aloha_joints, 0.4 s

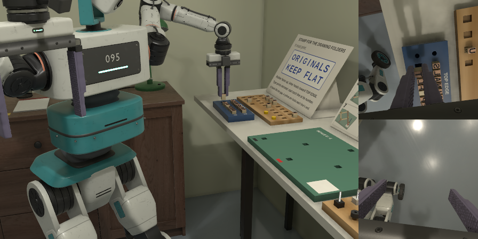R joints 152 52 -131 92 -55 102 -150, 417 -344 288, 0 0 -100, 0 -100 0, 128. L joints 62 147 -84 116 107 -71 -66, 67 596 70, 0 0 -100, 56 83 1, 16. Torso joints 305. Base. Camera 1031 -629 500, -67 67 -33, 71 70 -3
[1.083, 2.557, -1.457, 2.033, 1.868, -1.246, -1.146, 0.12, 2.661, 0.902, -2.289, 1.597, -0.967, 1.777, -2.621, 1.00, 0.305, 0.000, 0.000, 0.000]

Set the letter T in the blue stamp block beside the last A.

[1.084, 2.542, -1.481, 2.027, 1.853, -1.231, -1.142, 0.00, 2.661, 0.902, -2.289, 1.597, -0.967, 1.777, -2.620, 1.00, 0.304, 0.000, 0.000, 0.000]
